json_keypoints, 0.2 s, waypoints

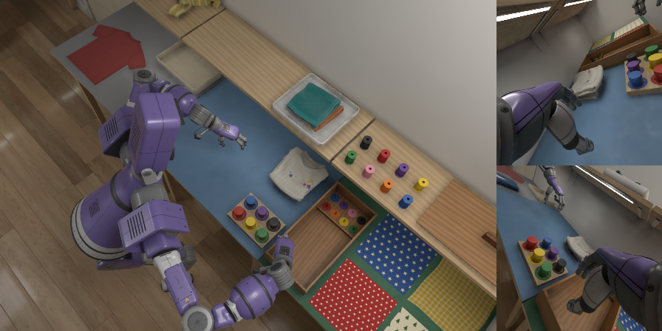R 463 -336 901, 8 11 -99, 54 83 14, 52, tips 15 13 124, 24 80 125, 6 80 126, -10 41 66. L 448 169 875, 14 -7 -99, -86 48 -16, 70, tips 15 -4 124, 24 -89 125, 6 -89 125, -10 -40 66. Base. Camera 200 -678 2353, 17 44 -88, 94 -34 1
{"right": {"points": [453.5, -348.9, 1020.4, 443.6, -365.8, 896.6, 482.5, -305.6, 906.4], "thumb": [14.7, 13.0, 124.3], "index": [23.5, 80.2, 125.3], "middle": [6.5, 80.5, 125.7], "ring": [-9.9, 40.5, 65.9]}, "left": {"points": [431.5, 177.7, 993.1, 409.4, 190.6, 867.5, 487.1, 147.2, 881.7], "thumb": [15.0, -4.1, 124.0], "index": [23.9, -89.2, 125.3], "middle": [6.1, -89.2, 125.3], "ring": [-9.8, -40.4, 65.6]}, "base": [0.0, 0.0, 0.000]}

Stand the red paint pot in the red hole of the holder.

{"done": true}
